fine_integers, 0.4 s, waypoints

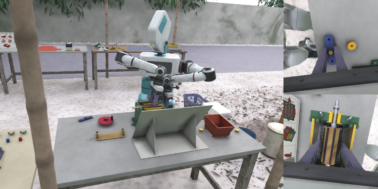R 457 -41 135, 8 -19 -98, -93 -36 0, 66. L 251 76 15, -1 0 -100, 91 41 -1, 21. Base. Camera 1764 -42 748, -93 -5 -37, -7 100 5
45734,-4052,13524,24823,-17108,2611,6613,25072,7581,1499,-17058,-26336,62,2141,0,0,0

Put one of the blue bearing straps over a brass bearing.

45740,-4016,16986,24822,-17096,2617,6613,25885,7302,5196,-17975,-25735,58,4,0,-4,-3
